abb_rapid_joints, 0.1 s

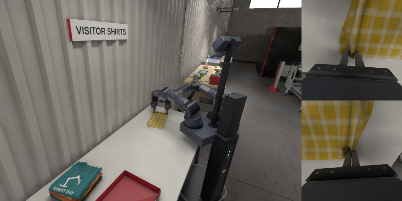R joints -8 84 30 58 -59 62 3, 564 49 20, -1 0 -100, 76 -65 -1, 3. L joints 0 87 6 29 -28 67 -126, 683 150 14, 0 0 -100, -67 74 0, 20. Torso joints 589. Base. Camera -775 1093 889, 79 -48 -39, -51 -86 4
T_ROB_R: MoveAbsJ [-7.7,84.1,30.1,57.9,-58.7,62.5,2.9], vmax, fine, tool0;
T_ROB_R: g_MoveTo 3.4;
T_ROB_L: MoveAbsJ [0.2,86.7,6.0,28.5,-28.2,67.3,-126.3], vmax, fine, tool0;
T_ROB_L: g_MoveTo 19.7;
Set_torso [588.8];
Set_base [0.0,0.0,0.0];

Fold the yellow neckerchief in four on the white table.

T_ROB_R: MoveAbsJ [-7.7,84.1,30.1,57.8,-58.6,62.6,2.8], vmax, fine, tool0;
T_ROB_R: g_MoveTo 5.6;
T_ROB_L: MoveAbsJ [0.5,86.6,5.9,29.3,-28.2,66.7,-126.1], vmax, fine, tool0;
T_ROB_L: g_MoveTo 15.8;
